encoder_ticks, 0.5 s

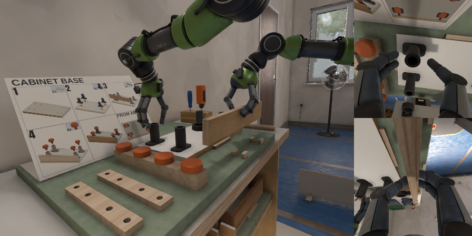R joints -23 -13 112 7 -54 -150, 419 -2 969, -4 46 -88, -100 -2 3, 12, tips 0 -15 144, 12 14 146, -12 14 146. L joints -2 35 49 37 -85 89, 665 146 943, -1 6 -100, 0 -100 -6, 59, tips 0 39 145, 12 -37 147, -12 -38 147. Torso joints 782. Base. Camera 168 610 1077, 63 -75 -18, -77 -64 -6
1791,1901,3327,2131,1430,347,12,0,-15,144,12,14,146,-12,14,146,2028,2451,2608,2464,1080,3060,59,0,39,145,12,-37,147,-12,-38,147,782,0,0,2048

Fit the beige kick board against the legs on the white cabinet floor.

1839,2024,3234,2169,1386,284,0,0,10,130,12,-7,136,-12,-8,136,2118,2366,2803,2443,1143,3321,64,0,41,145,12,-39,146,-12,-40,147,782,0,0,2048
